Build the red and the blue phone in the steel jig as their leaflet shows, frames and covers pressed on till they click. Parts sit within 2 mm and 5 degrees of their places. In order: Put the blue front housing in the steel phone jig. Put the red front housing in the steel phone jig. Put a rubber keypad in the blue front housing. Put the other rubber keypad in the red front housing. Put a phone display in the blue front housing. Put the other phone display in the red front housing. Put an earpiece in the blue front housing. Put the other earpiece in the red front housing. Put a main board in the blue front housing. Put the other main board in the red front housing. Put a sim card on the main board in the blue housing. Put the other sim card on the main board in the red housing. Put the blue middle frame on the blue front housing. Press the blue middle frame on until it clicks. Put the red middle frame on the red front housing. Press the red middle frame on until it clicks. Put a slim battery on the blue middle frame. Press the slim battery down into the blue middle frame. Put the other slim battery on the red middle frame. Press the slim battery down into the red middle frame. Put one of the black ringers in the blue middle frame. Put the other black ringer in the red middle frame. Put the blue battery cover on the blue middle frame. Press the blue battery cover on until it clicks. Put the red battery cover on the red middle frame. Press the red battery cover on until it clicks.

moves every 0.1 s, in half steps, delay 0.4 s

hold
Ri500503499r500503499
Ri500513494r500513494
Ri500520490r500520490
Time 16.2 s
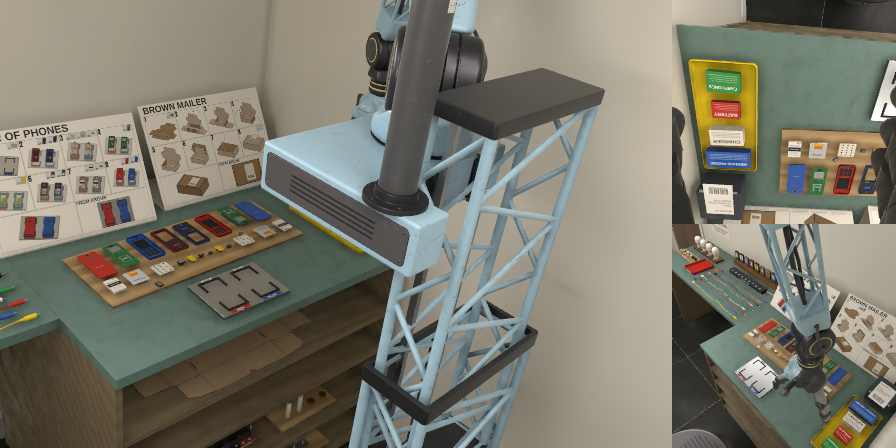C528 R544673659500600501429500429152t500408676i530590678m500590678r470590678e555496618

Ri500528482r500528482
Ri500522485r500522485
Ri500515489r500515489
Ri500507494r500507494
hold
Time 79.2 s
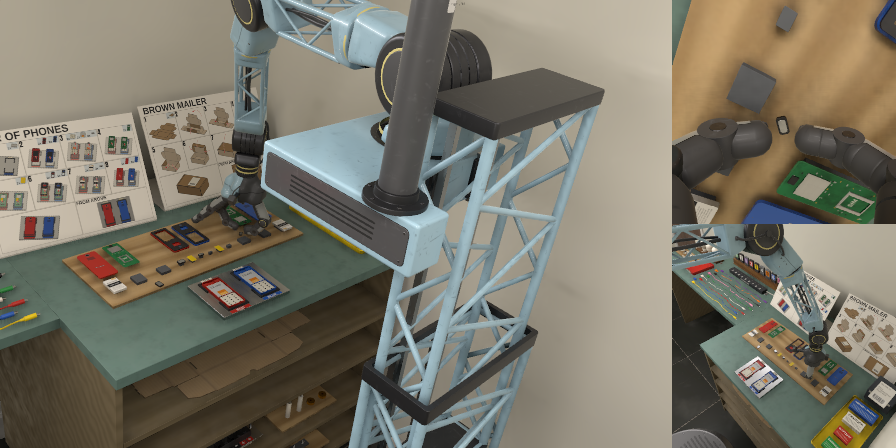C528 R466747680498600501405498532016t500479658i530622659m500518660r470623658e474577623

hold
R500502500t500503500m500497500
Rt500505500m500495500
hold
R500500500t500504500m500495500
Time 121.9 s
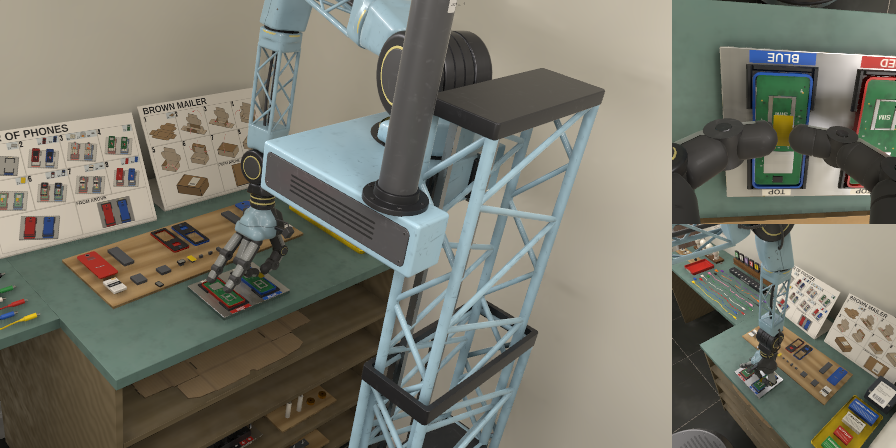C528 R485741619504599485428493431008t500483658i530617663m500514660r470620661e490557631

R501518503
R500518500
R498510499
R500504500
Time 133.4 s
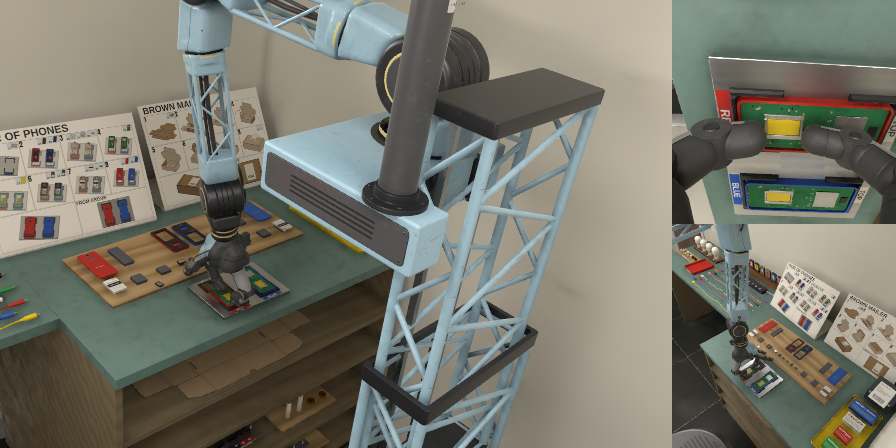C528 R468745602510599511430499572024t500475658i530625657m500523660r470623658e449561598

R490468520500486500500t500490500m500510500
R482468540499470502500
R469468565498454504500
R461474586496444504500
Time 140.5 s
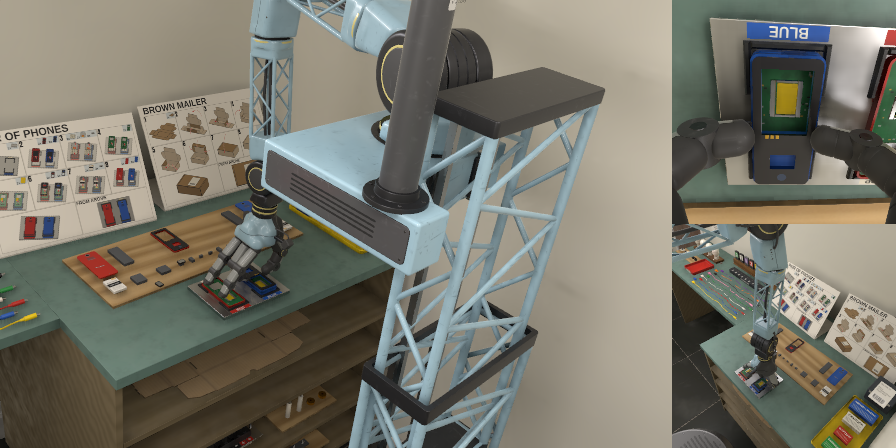C528 R481744623496600498428496431040t500467658i530618662m500530660r470618662e482559627

hold
Rt500498500m500502500
Rt500498500i500503498m500503500r500503498
Ri500505497r500504496
Ri500505496r500504496
Rr500503497
Ri500502498r500503498
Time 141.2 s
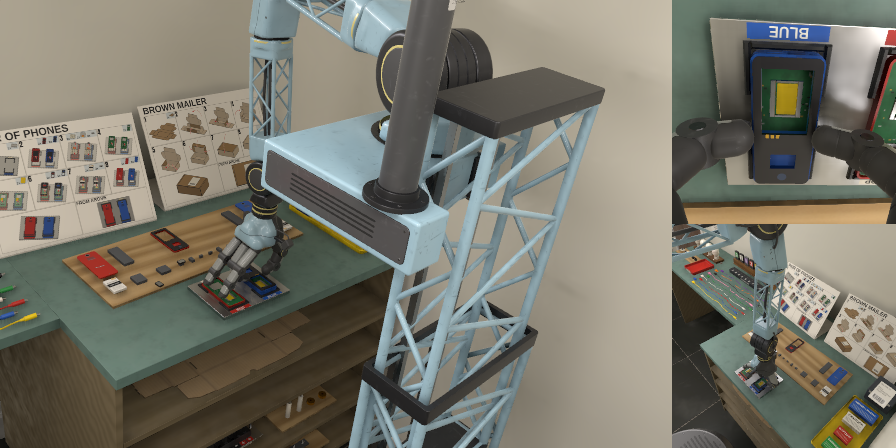C528 R481744623496600498428496431043t500465658i530619661m500532660r470619662e482559627

hold
hold
R500492500t500502500m500496500
R500484500501500498500t500505500m500493500
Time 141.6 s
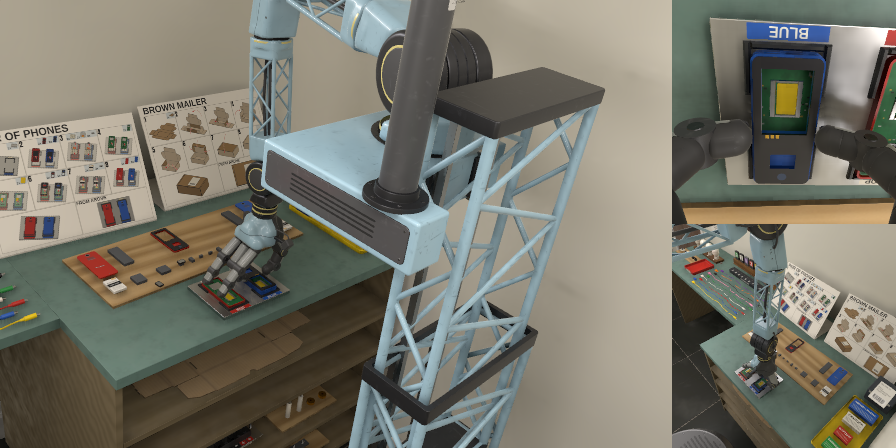C528 R481744623496600498428496431045t500465658i530624658m500533660r470624657e482559627

R495486502503500495500t500508500m500490500
R489496504504500493500t500506500m500495500
R491502504503500495500t500504500m500495500
R496504503t500503500m500496500
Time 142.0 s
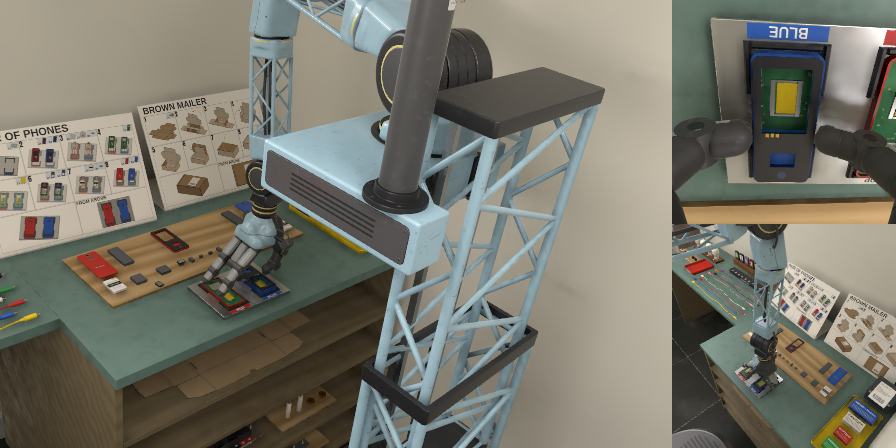C528 R481742623496600498428496431041t500466658i530624657m500530660r470624657e481557626

R502504501t500503500r500500499
Rt500504500
R500502500t500504500
Rt500503498i500498502m500493497r500502498
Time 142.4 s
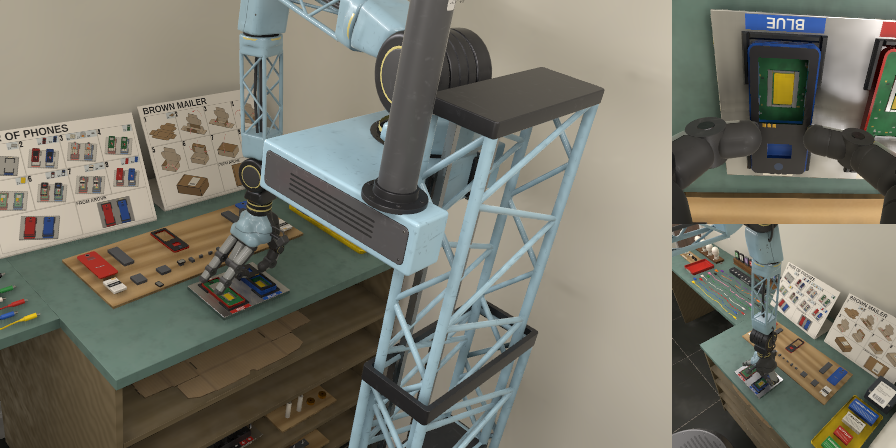C528 R480742624500600500428500431028t500472658i530624657m500523660r470624657e476557622

Rt500500499i500501500m500499500r500505496
Rt500501499m500501500r500503497
R501502498t500501500r500505496
R501508498r500505496
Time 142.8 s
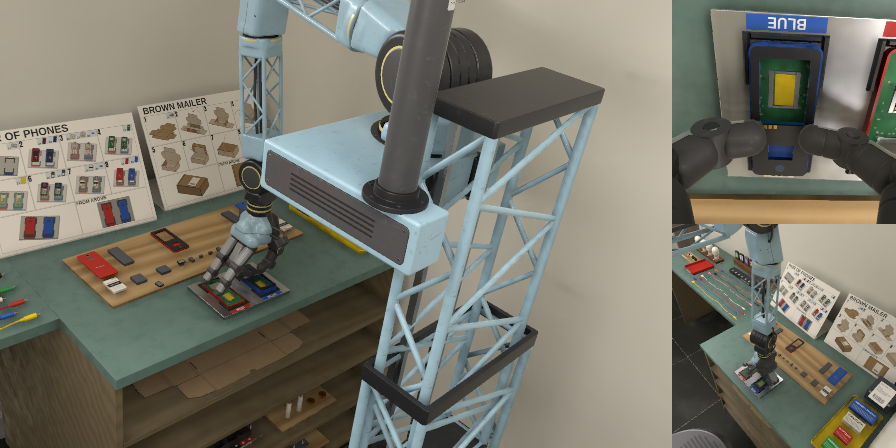C528 R480743624500600500428500431021t500476658i530624657m500520660r470620661e476558622

R500514500r500505496
R500516500
R498518499t500500501m500500501
R498522499i500501499m500500501
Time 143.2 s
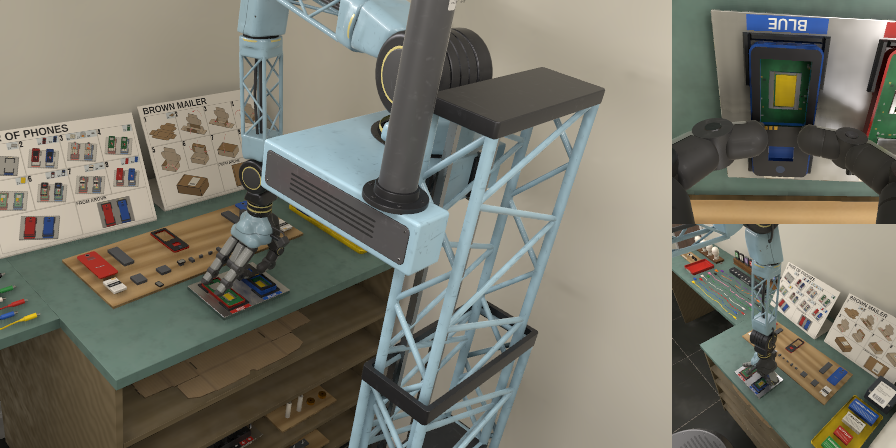C528 R480743624500600500428500431021t500476658i530624658m500521660r470622660e475558623

R498524499i500499500r500499500
R498524499
hold
Ri500502498r500503498
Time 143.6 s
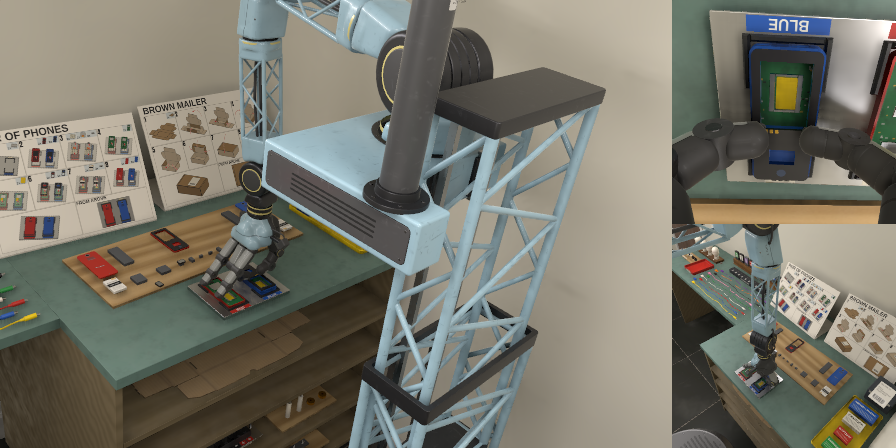C528 R480744624500600500428500431021t500477656i530624658m500521658r470623658e475559622

hold
R498518499i500505496r500505496
R498496499t500496503m500503503r500502498
R496472500500504500500t500491503m500508503r500502498
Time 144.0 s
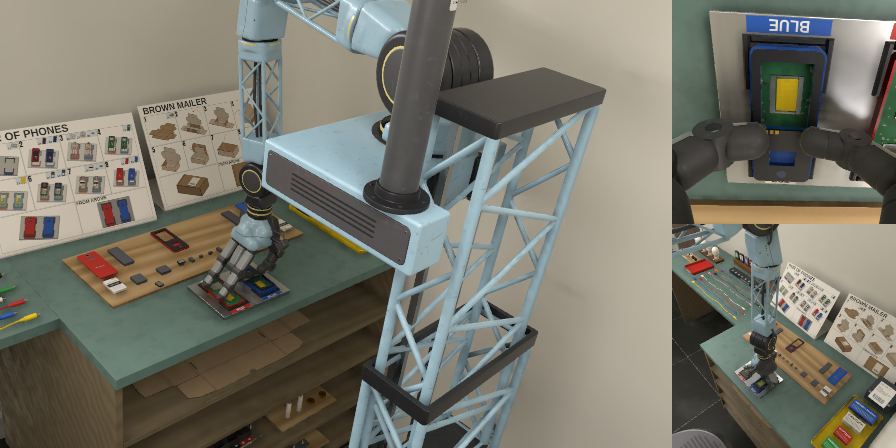C528 R480744624500600500428500431022t500477655i530618663m500522657r470618663e475560622

R485462508500526500500t500487502i500504496m500512501r500502498
R469464518500552500500t500489500m500510500r500505496
R450474533500578500500t500493500
R436480542499596502500i500505496r500503497
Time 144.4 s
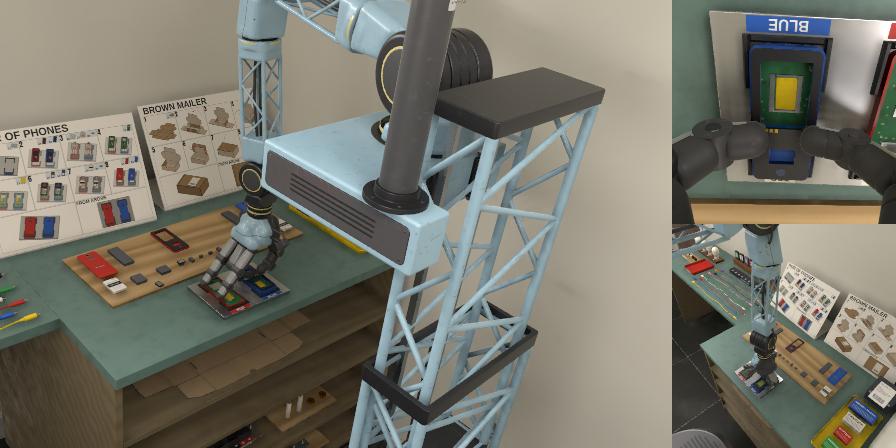C528 R480742624500600500427500432027t500474658i530622660m500524660r470621660e475557622

R429484543499604502500i500505496
R431488543500604500500
R428494544500604500500i500501499
R426496543500604500500
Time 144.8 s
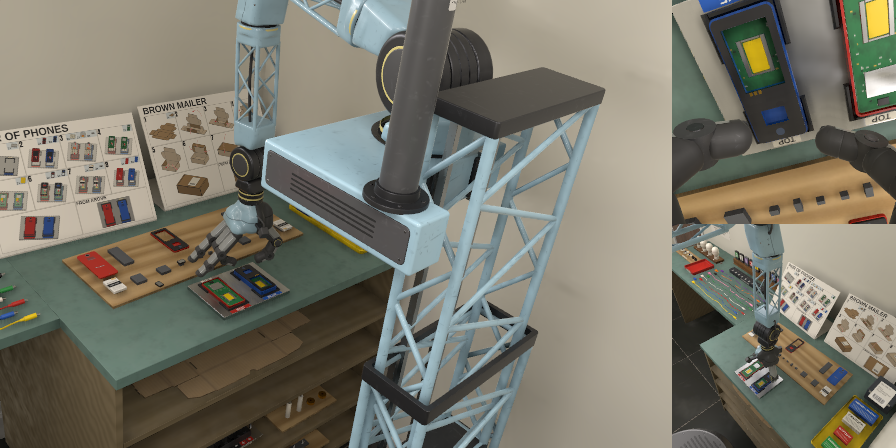C528 R470736630500600500403500477047t500464658i530621660m500534660r470625657e476552622

R428498544502604501500e447518459
R428500544502604501500e435522447
R430502545502602501500e432532443
R431504543502600501500e431540438
